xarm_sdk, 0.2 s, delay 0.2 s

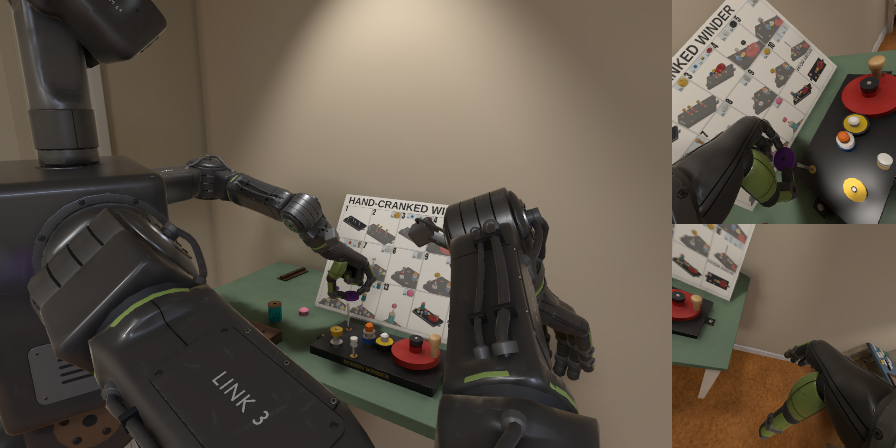R 433 -332 967, -1 0 -100, 100 1 -1, 96, tips 15 -12 123, 21 106 124, 4 106 125, -13 107 122, -28 104 102. L 500 121 883, -1 0 -100, -99 11 1, 17, tips 17 -24 107, 17 -68 108, 6 -45 64, -10 -43 57, -22 -42 52. Base. Camera 17 -589 1264, 52 82 -24, 85 -53 -1
right.set_servo_cartesian([433.1, -331.7, 967.5, -179.6, -0.1, 90.3])
right.set_gripper_position(850)
right.move_thumb(15.0, -12.1, 123.1)
right.move_index(21.1, 105.7, 124.2)
right.move_middle(4.0, 106.4, 125.3)
right.move_ring(-12.5, 106.7, 121.6)
right.move_little(-28.1, 104.4, 102.2)
left.set_servo_cartesian([500.1, 121.3, 882.8, 179.7, -0.1, -96.1])
left.set_gripper_position(152)
left.move_thumb(16.8, -24.2, 106.7)
left.move_index(17.1, -68.1, 107.7)
left.move_middle(6.3, -44.6, 64.1)
left.move_ring(-9.7, -42.8, 57.1)
left.move_little(-21.8, -41.6, 51.8)
base.move(0.0, 0.0, 0.0)

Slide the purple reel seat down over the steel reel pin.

right.set_servo_cartesian([432.9, -331.7, 967.5, -179.6, -0.1, 90.3])
right.move_thumb(14.9, -12.0, 123.1)
right.move_index(21.1, 105.6, 124.3)
right.move_ring(-12.6, 106.7, 121.6)
right.move_little(-28.2, 104.3, 102.2)
left.set_servo_cartesian([494.8, 117.1, 881.4, 179.0, -1.6, -96.1])
left.set_gripper_position(17)
left.move_thumb(17.0, -26.2, 105.0)
left.move_index(18.2, -64.2, 106.1)
left.move_middle(6.3, -44.7, 64.1)
left.move_ring(-9.8, -43.0, 56.9)
left.move_little(-21.5, -41.7, 51.7)
base.move(-0.1, 0.0, 0.0)
